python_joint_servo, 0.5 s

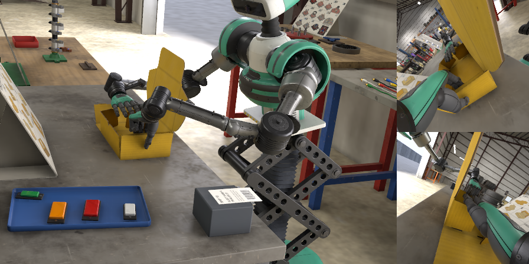R joints 43 33 -25 81 109 -81 -65, 509 -100 17, -16 55 -82, 13 83 54, 29, tips 55 104 74, 27 143 97, 4 153 102, -17 145 97, -40 122 85. L joints 63 45 -46 89 101 -77 -59, 537 143 51, 2 -14 -99, -2 99 -14, 5, tips 15 -36 124, 23 -56 125, 6 -56 125, -11 -43 56, -22 -42 51. Torso joints 180. Base. Camera 1019 1712 688, -36 -87 -34, -93 35 9
right.servo_j([0.748, 0.567, -0.442, 1.420, 1.896, -1.411, -1.128])
right.gripper.move(0.029)
right.move_thumb(0.055, 0.104, 0.074)
right.move_index(0.027, 0.143, 0.097)
right.move_middle(0.004, 0.153, 0.102)
right.move_ring(-0.017, 0.145, 0.097)
right.move_little(-0.040, 0.122, 0.085)
left.servo_j([1.106, 0.792, -0.803, 1.551, 1.763, -1.351, -1.027])
left.gripper.move(0.005)
left.move_thumb(0.015, -0.036, 0.124)
left.move_index(0.023, -0.056, 0.125)
left.move_middle(0.006, -0.056, 0.125)
left.move_ring(-0.011, -0.043, 0.056)
left.move_little(-0.022, -0.042, 0.051)
torso.move(0.180)
base.move(0.000, 0.000, 0.000)

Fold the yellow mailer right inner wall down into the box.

right.servo_j([0.759, 0.560, -0.447, 1.402, 1.894, -1.415, -1.131])
right.move_ring(-0.017, 0.144, 0.098)
right.move_little(-0.040, 0.122, 0.086)
left.servo_j([1.074, 0.774, -0.814, 1.510, 1.749, -1.332, -1.070])
left.gripper.move(0.000)
left.move_thumb(0.016, -0.046, 0.121)
left.move_index(0.023, -0.054, 0.124)
left.move_middle(0.006, -0.051, 0.123)
